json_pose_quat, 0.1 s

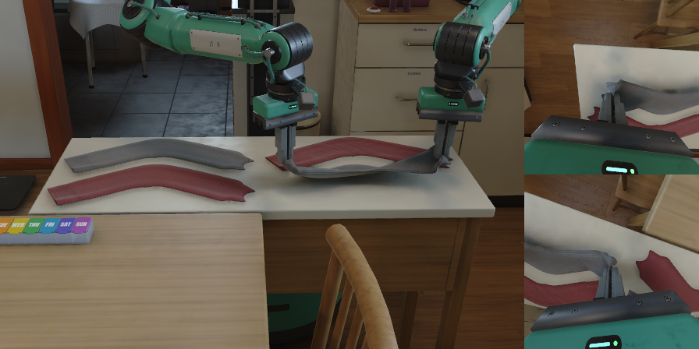R 645 13 872, -1 2 -100, 47 -88 -2, 3. L 638 312 871, 0 -1 -100, -13 -99 1, 3. Base. Camera 1650 -73 1377, -88 4 -48, 4 100 1
{"right": {"position": [0.645, 0.013, 0.872], "rotation": [0.010, -0.970, -0.242, 0.004], "gripper": 0.003}, "left": {"position": [0.638, 0.312, 0.871], "rotation": [0.004, 0.998, -0.067, 0.002], "gripper": 0.003}, "base": [0.000, 0.000, 0.000]}

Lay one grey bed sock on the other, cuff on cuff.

{"right": {"position": [0.638, -0.005, 0.889], "gripper": 0.002}, "left": {"position": [0.631, 0.294, 0.890], "gripper": 0.000}}
